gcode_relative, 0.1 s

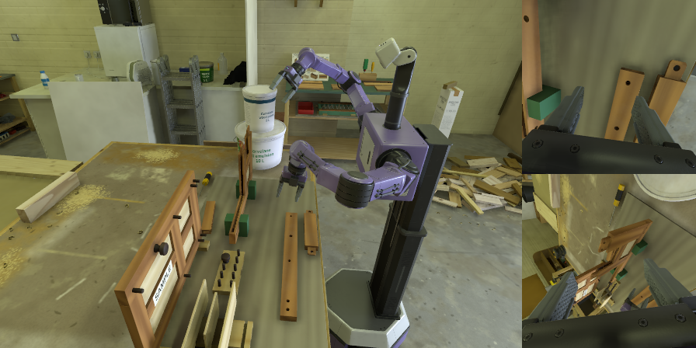R 513 -227 452, 58 42 -70, -55 -43 -72, 94. L 449 149 140, 22 -1 -98, -98 0 -22, 68. Base. Camera 453 1203 866, 9 -86 -51, -100 -10 0

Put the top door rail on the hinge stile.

T1 G91 G1 X0.0 Y0.0 Z0.0 A0.0 B0.0 C0.0 S94.0
T2 G91 G1 X-9.3 Y6.0 Z-1.9 A0.0 B2.3 C-0.2 S68.1
